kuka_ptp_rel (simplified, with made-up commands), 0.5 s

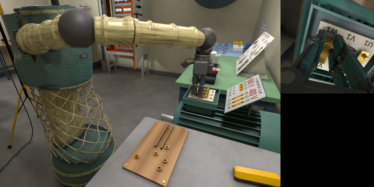R joints 100 18 75 71 102 82 -131, 903 -10 90, 0 -1 -100, -3 100 -1, 17. Torso joints 580. Base. Camera 978 -737 420, -41 79 -44, 89 45 -3

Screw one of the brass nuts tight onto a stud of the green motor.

PTP_REL {A1 -0.99, A2 0.31, A3 1.77, A4 0.07, A5 -1.36, A6 0.90, A7 -19.41}
GRIP(0.0)
